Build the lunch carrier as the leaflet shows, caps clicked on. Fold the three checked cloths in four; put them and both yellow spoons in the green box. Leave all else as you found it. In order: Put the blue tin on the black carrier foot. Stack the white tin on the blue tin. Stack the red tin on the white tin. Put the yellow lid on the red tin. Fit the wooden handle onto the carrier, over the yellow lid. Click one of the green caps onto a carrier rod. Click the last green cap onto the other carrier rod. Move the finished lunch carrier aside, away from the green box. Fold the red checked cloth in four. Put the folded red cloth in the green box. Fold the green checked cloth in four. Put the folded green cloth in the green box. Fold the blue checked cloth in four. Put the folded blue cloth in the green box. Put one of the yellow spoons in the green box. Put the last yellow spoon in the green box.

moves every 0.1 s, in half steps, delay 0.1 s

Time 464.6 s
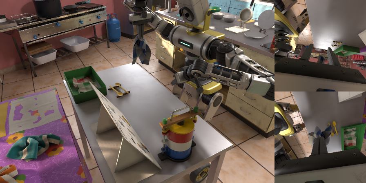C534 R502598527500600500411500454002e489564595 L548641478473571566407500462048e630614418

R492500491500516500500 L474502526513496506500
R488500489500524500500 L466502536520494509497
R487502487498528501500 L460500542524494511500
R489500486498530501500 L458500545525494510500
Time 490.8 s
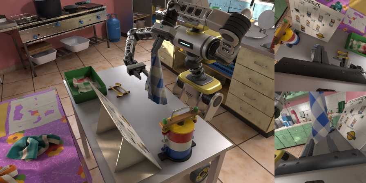C534 R507650508546507411411500454042e490627626 L516597472454582465439500580002e587560436

L500500500
hold
hold
hold
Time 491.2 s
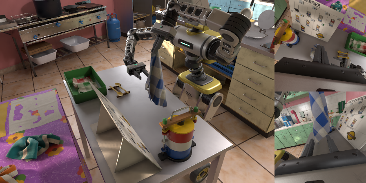C534 R507650508546507411411500454042e490627626 L516597473454582466440500580002e587560436

hold
hold
hold
hold
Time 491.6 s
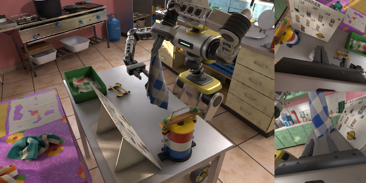C534 R507650508546507411411500454042e490627626 L516597473454582466440500580002e587560436

hold
hold
hold
hold
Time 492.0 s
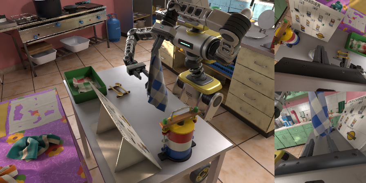C534 R507650508546507411411500454042e490627626 L516597473454582466440500580002e587560436

hold
hold
hold
hold
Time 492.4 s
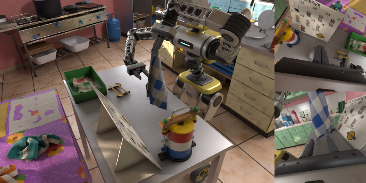C534 R507650508546507411411500454042e490627626 L516597473454582466440500580002e587560436

hold
hold
hold
hold
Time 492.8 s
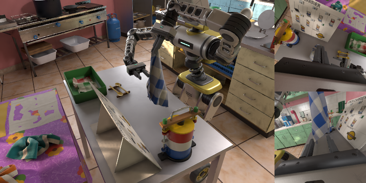C534 R507650508546507411411500454042e490627626 L516597473454582466440500580002e587560436

hold
hold
hold
hold
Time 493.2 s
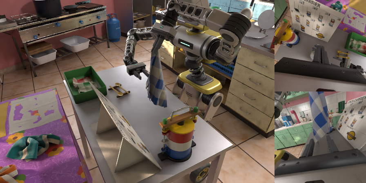C534 R507650508546507411411500454042e490627626 L516597473454582466440500580002e587560436

hold
hold
hold
hold
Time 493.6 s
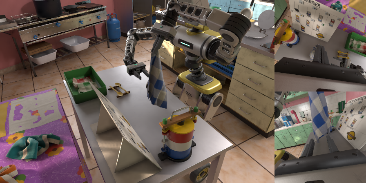C534 R507650508546507411411500454042e490627626 L516597473454582466440500580002e587560436

hold
hold
hold
hold
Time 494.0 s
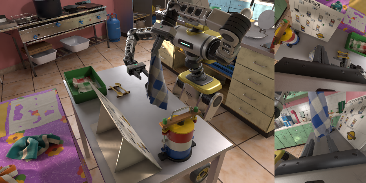C534 R507650508546507411411500454042e490627626 L516597473454582466440500580002e587560436

hold
hold
hold
hold
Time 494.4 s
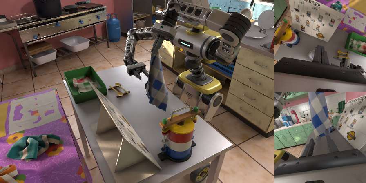C534 R507650508546507411411500454042e490627626 L516597473454582466440500580002e587560436

hold
hold
hold
hold
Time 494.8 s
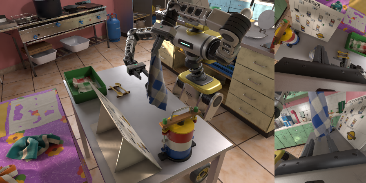C534 R507650508546507411411500454042e490627626 L516597473454582466440500580002e587560436

hold
hold
hold
hold
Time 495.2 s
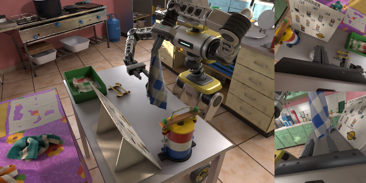C534 R507650508546507411411500454042e490627626 L516597473454582466440500580002e587560436

hold
hold
hold
hold
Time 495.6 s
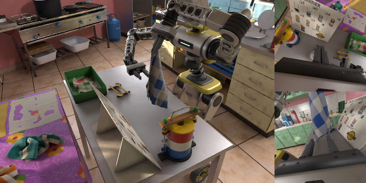C534 R507650508546507411411500454042e490627626 L516597473454582466440500580002e587560436

hold
hold
hold
hold
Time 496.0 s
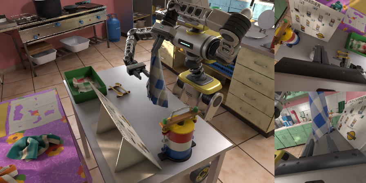C534 R507650508546507411411500454042e490627626 L516597473454582466440500580002e587560436

hold
hold
hold
hold
hold
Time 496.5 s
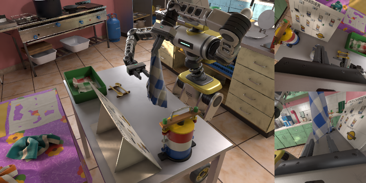C534 R507650508546507411411500454042e490627626 L516597473454582466440500580002e587560436

hold
hold
hold
hold
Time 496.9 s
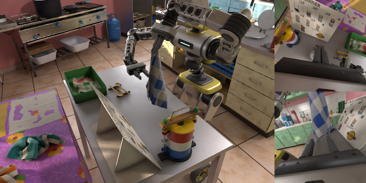C534 R507650508546507411411500454042e490627626 L516597473454582466440500580002e587560436

hold
hold
hold
hold
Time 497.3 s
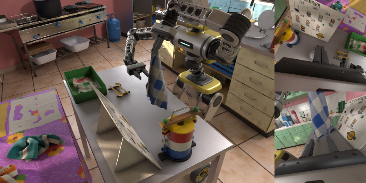C534 R507650508546507411411500454042e490627626 L516597473454582466440500580002e587560436

hold
hold
hold
hold
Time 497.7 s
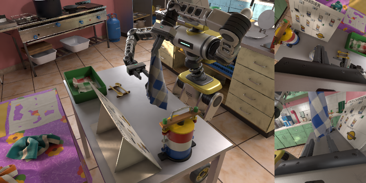C534 R507650508546507411411500454042e490627626 L516597473454582466440500580002e587560436

hold
hold
hold
hold
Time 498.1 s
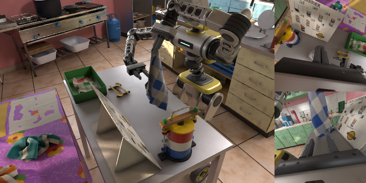C534 R507650508546507411411500454042e490627626 L516597473454582466440500580002e587560436

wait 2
L500500500499504503500
L497500499498508504500
L496500500496514509500
L494500501494518513500
L494498501492524517500
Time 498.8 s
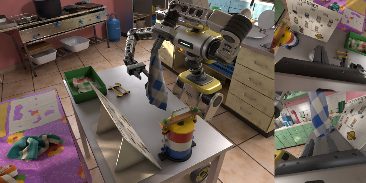C534 R507650508546507411411500454042e490627626 L516597473449580467444499583002e589561435

L492498503491528520500e529516479
L492500503491528520500
L494498501491528520500
L493498504491528520500
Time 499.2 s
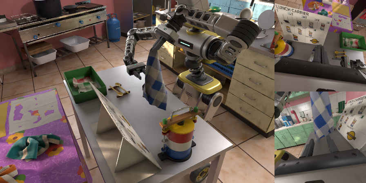C534 R507650508546507411411500454042e490627626 L514597473433569474461498592002e594565430

L493500504493528519500
L493500504496528519500
L494500506497530521500
L494500506499530522500
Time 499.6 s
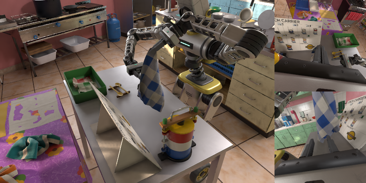C534 R507650508546507411411500454042e490627626 L513597474419557486482499598002e600572424

L495500508499528522500
L495500508499528522500
L496500509501528521500
L499498506500526519500
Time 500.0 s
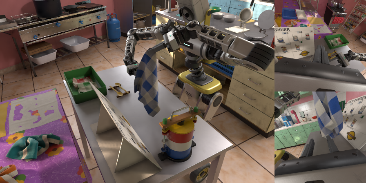C534 R507650508546507411411500454042e490627626 L512597476410543504504498600002e608583419

L499498506501522516500
L499500506500516512500
L499502503500510507500
hold
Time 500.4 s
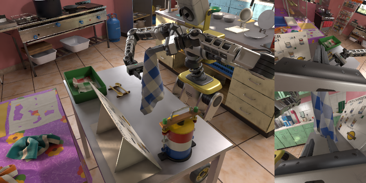C534 R507650508546507411411500454042e490627626 L511597477407532519520500598002e614590417

L500500500
hold
hold
hold
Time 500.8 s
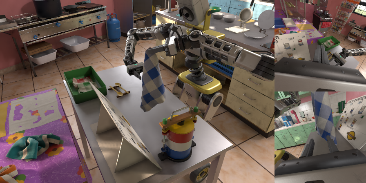C534 R507650508546507411411500454042e490627626 L511597477407531521522500598002e615591417

hold
hold
hold
hold
